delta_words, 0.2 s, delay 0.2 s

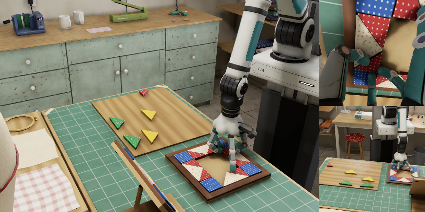R 236 702 994, 0 100 0, -96 0 29, 25, tips 0 -20 133, 109 -35 132, 12 17 132, -12 17 133, -106 -34 135. Base. Camera 727, 0 47 88, 100 -1 0

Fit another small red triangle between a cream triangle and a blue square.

R up 5 open 3t500498500i500500500m501501500r499501499l499500500 B500500500
